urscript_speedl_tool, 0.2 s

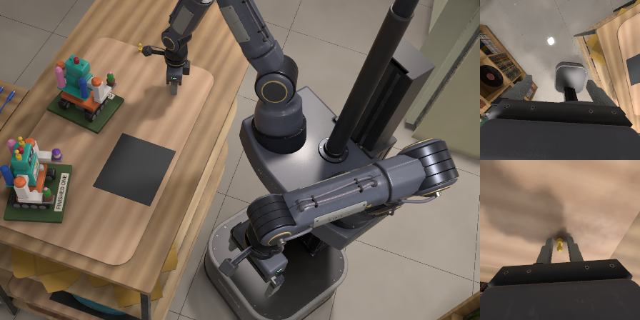R -31 1363 1150, 0 100 0, 1 0 100, 29. L 163 1047 420, 0 100 0, -61 0 79, 110. Base. Camera 2237, 11 83 54, 99 -13 0

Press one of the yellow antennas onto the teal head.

speedl(in_tool([0.000, 0.000, 0.000, 0.00, 0.00, 0.00]), a=5) # right
rq_move(255) # right
speedl(in_tool([0.000, 0.000, 0.000, 0.00, 0.00, 0.00]), a=5) # left
rq_move(0) # left
set_base([0.000, 0.000, 0.00])
